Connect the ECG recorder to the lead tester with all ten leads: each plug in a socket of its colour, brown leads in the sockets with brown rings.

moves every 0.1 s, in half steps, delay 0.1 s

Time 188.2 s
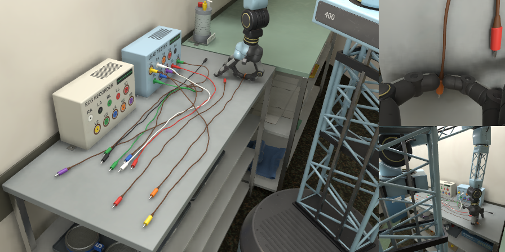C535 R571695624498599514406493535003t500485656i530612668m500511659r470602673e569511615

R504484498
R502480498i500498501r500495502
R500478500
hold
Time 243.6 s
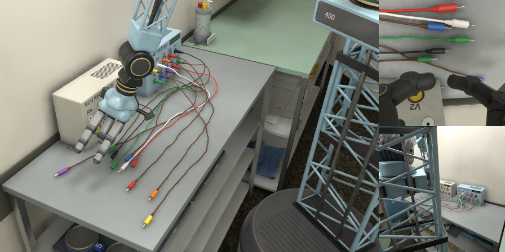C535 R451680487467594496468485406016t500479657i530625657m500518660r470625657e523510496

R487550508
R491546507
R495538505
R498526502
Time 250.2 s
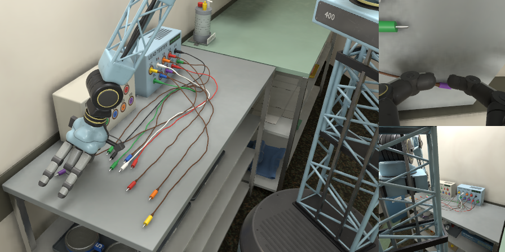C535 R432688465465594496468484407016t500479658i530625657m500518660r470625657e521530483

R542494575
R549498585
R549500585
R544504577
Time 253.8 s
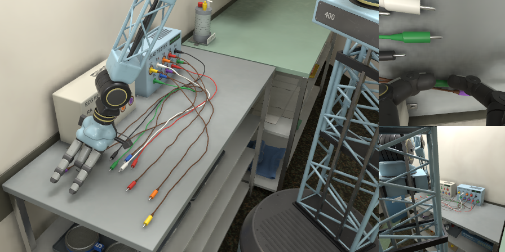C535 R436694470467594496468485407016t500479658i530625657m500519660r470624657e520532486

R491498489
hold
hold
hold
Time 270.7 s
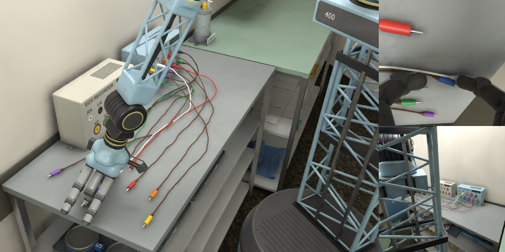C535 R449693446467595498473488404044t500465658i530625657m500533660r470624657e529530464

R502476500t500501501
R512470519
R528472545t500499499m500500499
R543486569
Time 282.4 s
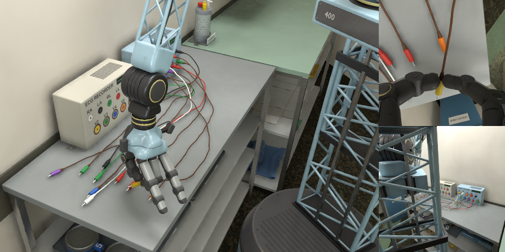C535 R479679442495599487564494423003t500485657i530626656m500511660r470624657e522513495

R448494611502554500500
R448498615500554500500
R450502617500556500500
R454506613500556500500
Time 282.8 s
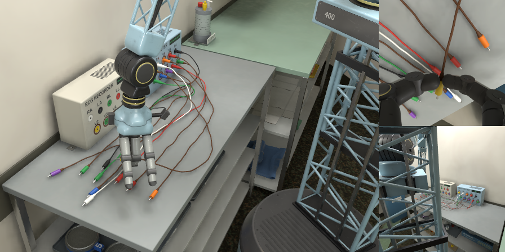C535 R469678465490599490530493405003t500485657i530626656m500511660r470624657e522510503

R457510604500556500500
R463512591500554500500
R470514578502552500500
R476516564502544500500
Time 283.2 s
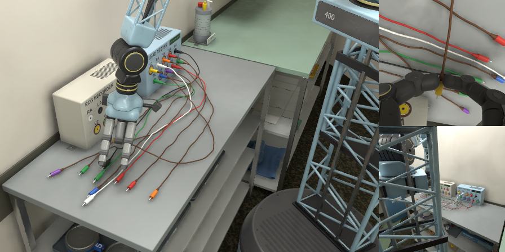C535 R460680488487599495486493401003t500485657i530626656m500511660r470624657e521512511

R480518547502534502500
R482518533500522502500
R484516520500514500500
R491510511
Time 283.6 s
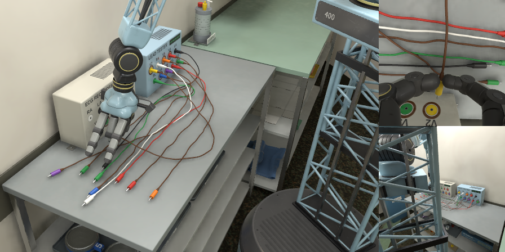C535 R456684495487599497468493406003t500485657i530626656m500511660r470624657e519515512

hold
hold
R502500498
hold
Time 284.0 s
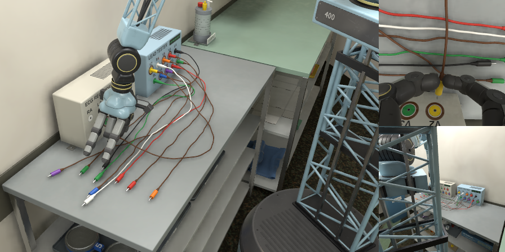C535 R455684496487599497467493406003t500485657i530626656m500511660r470624657e519516512

hold
R479498511497498488500
R460496521491496479500
R457496528492496483500
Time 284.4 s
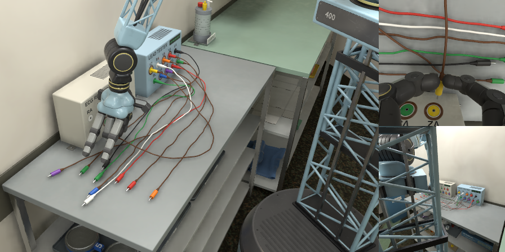C535 R452684497494600495468494406003t500485657i530626656m500511660r470624657e518520519

R470500518
R480500505501500504500
R483504506503502510500
R481502510505502511500
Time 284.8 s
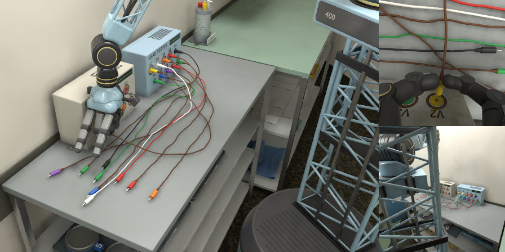C535 R447684500494600494469493405003t500485657i530626656m500511660r470624657e517523524

R483496510503500512500
R485494508501500506500
hold
hold
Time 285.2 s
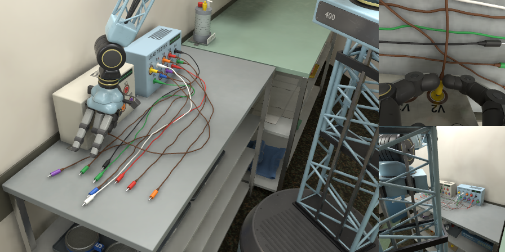C535 R445684501487599497468493405003t500485658i530626656m500511660r470624657e518521519

hold
hold
R487494508501500504500
R483490512501500508500
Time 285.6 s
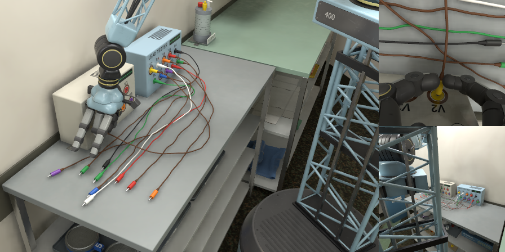C535 R445684501487599497468493405003t500485658i530626656m500511660r470624657e518521519

R479488513501500506500
R475490513501502504500
hold
R483494508500500500500
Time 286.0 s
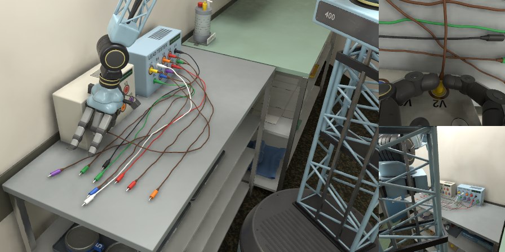C535 R444684502482598499468493405003t500484658i530626656m500511660r470624657e518520515

hold
hold
R489492505t500506496m500491496r500501499
R495492505t500501500m500499500r500501500
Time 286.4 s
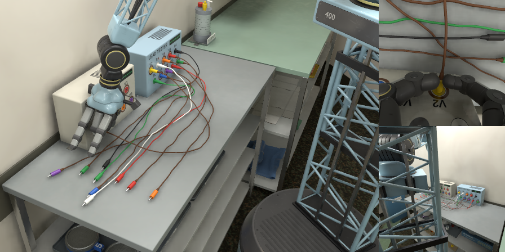C535 R444684502482598499468493405003t500484658i530626656m500511660r470624657e518520515

R498492502t500499500m500501500
R502494502
R502496500t500499499m500501499
R502494500t500498500
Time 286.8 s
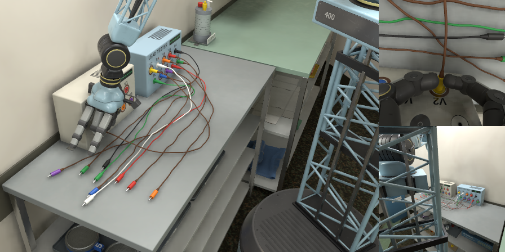C535 R444683502481598499468493405006t500483658i530626656m500512660r470624657e518519515

R506486499t500495500m500505500
R509478495500498498500i500499501m500506500
R512474482500492498500
R510476468500484498500t500499499
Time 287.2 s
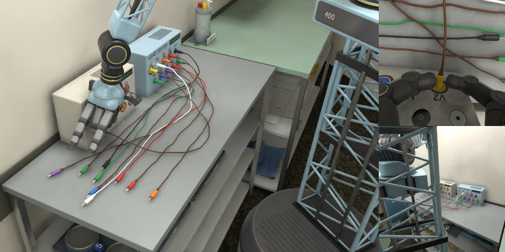C535 R446679500482598499470493405015t500479658i530625656m500517660r470625657e519515515

R508482453500472498500
R503488443500462500500
R502496433500452500500
R503502431500444498500
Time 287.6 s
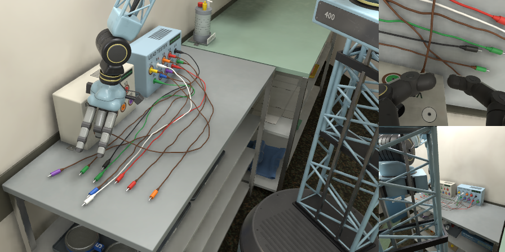C535 R447676491483598495490494401016t500479657i530625657m500518660r470625657e520513515

R504506433500442498500
R505508441500442498500
R504508449498442498500
R503508457498442498500
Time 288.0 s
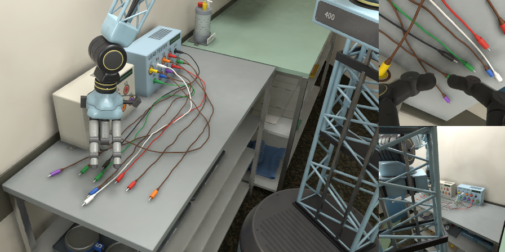C535 R447677478488599490531494405016t500479657i530625657m500518660r470625657e518518518

R500506466500442500500
R494504472500442500500
R488504481500444500500
R481504490500444500500
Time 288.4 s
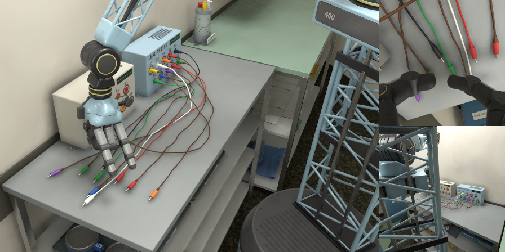C535 R447679471494599487567494426016t500479657i530625657m500518660r470625657e517526524

R473502495500446500500
R468502500500450500500
R464502503500456500500
R466504504500464500500
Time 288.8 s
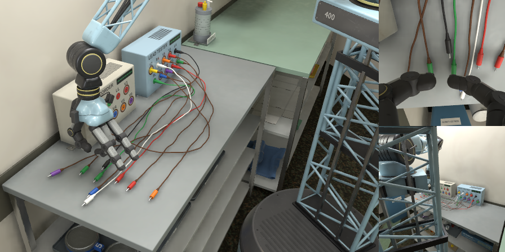C535 R440679470500599486591494459016t500479657i530625657m500518660r470625657e515538530

R474506503500476500500
R482506502500486502500
R490504499500492502500
hold
